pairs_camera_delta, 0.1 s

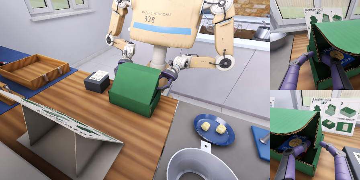R -77 -82 755, -15 79 -59, -99 -11 11, 25, tips 0 -20 146, 0 21 146. L 114 -13 668, -66 63 -40, -73 -43 53, 0, tips 0 7 146, 0 -8 145. Base. Camera 1319, 2 -79 -61

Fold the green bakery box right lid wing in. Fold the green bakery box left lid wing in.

R: position x=+6 y=-22 z=+26 rotation rx=+0.6 ry=-1.3 rz=-0.8 grip=+3 thumb thumb_x=+0 thumb_y=-2 thumb_z=+0 index index_x=+0 index_y=+1 index_z=+0 | L: position x=-1 y=+0 z=+0 rotation rx=-0.1 ry=+0.3 rz=+0.0 thumb thumb_x=+0 thumb_y=-12 thumb_z=-6 index index_x=+0 index_y=+16 index_z=-7 | base forward=+0 left=+0 turn_left=+0.0
